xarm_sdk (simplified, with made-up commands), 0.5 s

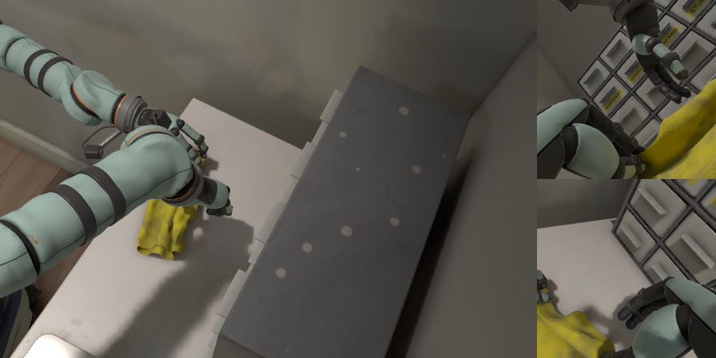R 629 130 65, -25 20 -95, 97 3 -25, 36, tips 13 15 105, 18 63 105, 3 63 105. L 615 222 43, 79 -22 -58, -56 13 -82, 0, tips 12 -30 105, 19 -39 105, 4 -41 105. Camera 668 -277 874, 7 50 -86, 98 11 14
right.set_servo_cartesian([629.3, 129.5, 65.4, -165.4, -11.6, 88.9])
right.set_gripper_position(380)
right.move_thumb(12.6, 14.7, 104.6)
right.move_index(17.8, 63.5, 105.3)
right.move_middle(3.4, 63.3, 105.2)
left.set_servo_cartesian([615.3, 222.2, 42.5, -125.3, -1.2, -104.8])
left.set_gripper_position(0)
left.move_thumb(12.0, -30.0, 104.7)
left.move_index(19.2, -39.1, 104.5)
left.move_middle(3.6, -41.0, 105.5)

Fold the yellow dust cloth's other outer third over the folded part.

right.set_servo_cartesian([630.2, 130.3, 65.7, -164.6, -11.6, 88.7])
right.set_gripper_position(384)
right.move_thumb(12.7, 14.5, 104.2)
right.move_index(17.8, 63.4, 105.3)
right.move_middle(3.4, 63.5, 105.3)
left.set_servo_cartesian([615.1, 222.1, 42.7, -125.3, -1.2, -104.8])
left.set_gripper_position(5)
left.move_thumb(14.1, -45.3, 99.1)
left.move_index(16.5, -29.6, 99.4)
left.move_middle(4.0, -35.3, 102.3)
